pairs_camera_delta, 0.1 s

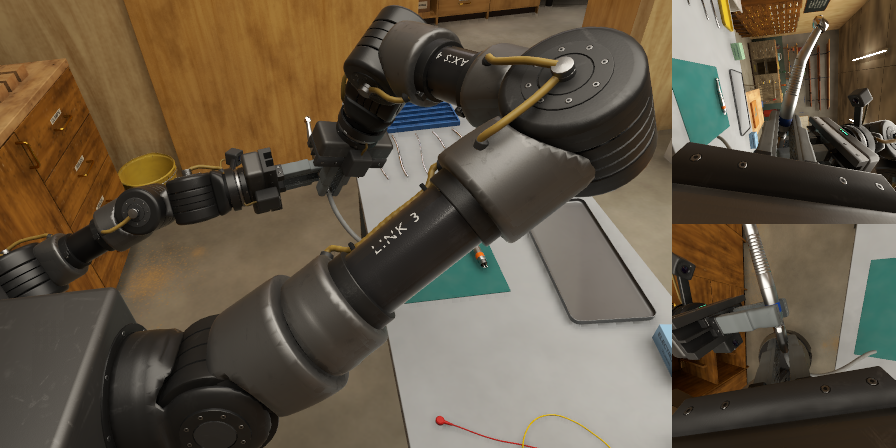R -11 -59 776, -33 57 75, 91 -2 42, 13. L -27 -90 803, 96 -24 15, 0 -51 -86, 15. Camera 1542, -8 -75 -65

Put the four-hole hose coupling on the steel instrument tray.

R: position x=-1 y=-6 z=+2 rotation rx=+1.3 ry=+0.0 rz=+0.4 grip=-13 | L: position x=+1 y=+0 z=-1 rotation rx=+0.1 ry=+0.7 rz=+1.2 grip=-14
